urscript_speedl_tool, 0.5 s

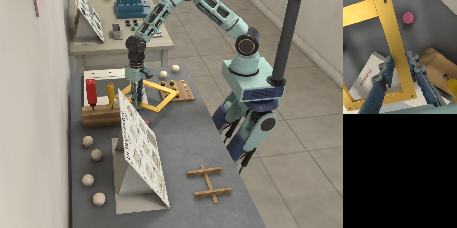R -124 1017 1481, 0 100 0, -49 0 -87, 29. Base. Camera 1109, 2 59 80, 100 -3 0

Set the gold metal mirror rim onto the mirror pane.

speedl(in_tool([-0.176, -0.040, -0.003, 0.00, -0.01, -0.72]), a=5)
rq_move(255)
set_base([0.000, 0.000, 0.000])
